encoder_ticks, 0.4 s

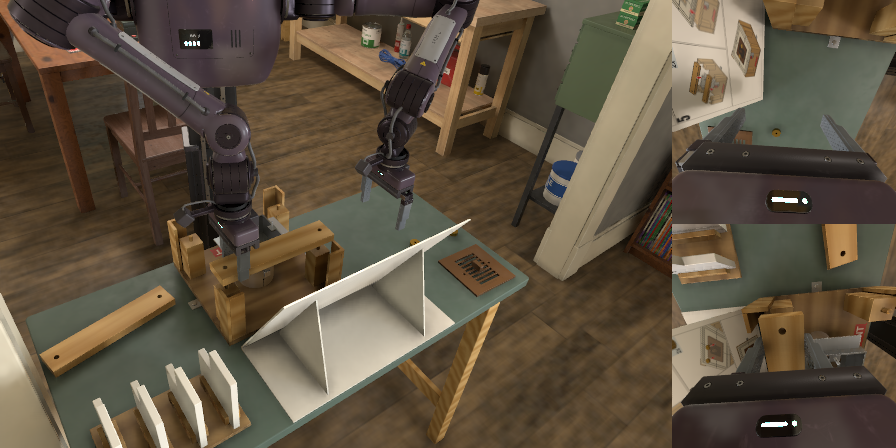R joints 103 4 -129 90 -52 12 -114, 464 -10 157, 1 0 -100, -94 -34 -1, 54. L joints 101 76 -124 120 -68 -9 -118, 357 333 162, 0 0 -100, -93 -36 0, 110. Torso joints 850. Base. Camera 1190 -80 846, -73 27 -62, 28 96 8
3222,2096,582,3074,1457,2190,751,54,3194,2915,636,3410,1277,1943,705,110,850,0,0,2048

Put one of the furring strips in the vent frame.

3216,2090,580,3062,1456,2198,747,40,3194,2915,636,3410,1277,1943,705,110,850,0,0,2048
